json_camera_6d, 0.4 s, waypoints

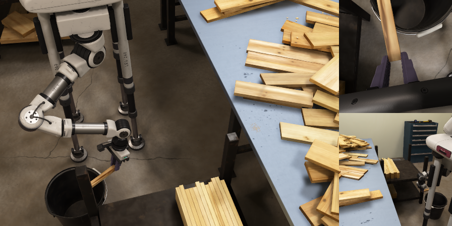R -243 235 1881, -21 76 61, -61 -59 52, 21. Camera 1973, -1 -66 -75
{"arm": {"position": [-0.243, 0.235, 1.881], "rotation": [-0.761, 0.266, -0.592, -0.613, -0.593, 0.522], "gripper": 0.021}}

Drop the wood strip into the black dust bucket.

{"arm": {"position": [-0.311, 0.285, 1.929], "rotation": [-0.847, 0.178, -0.502, -0.481, -0.660, 0.577], "gripper": 0.000}}
